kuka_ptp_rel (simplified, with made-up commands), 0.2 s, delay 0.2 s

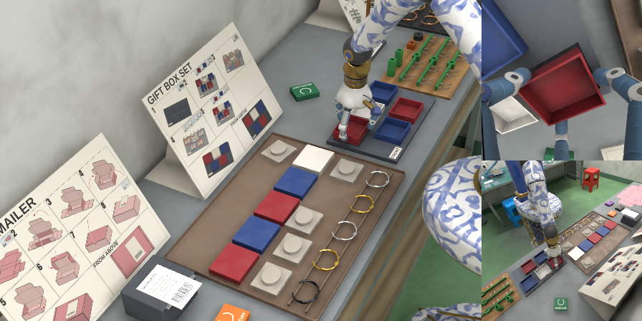R joints 23 45 0 101 -5 29 -48, 508 -203 42, 5 -7 -100, 87 49 1, 81, tips 0 -49 146, 41 24 146, -42 24 146. Torso joints 531. Base. Camera -44 1222 1172, 42 -65 -63, -86 -50 -6

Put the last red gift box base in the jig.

PTP_REL {A1 0.44, A2 0.41, A3 0.44, A4 -0.38, A5 0.20, A6 0.61, A7 -0.34}
GRIP(66.1)
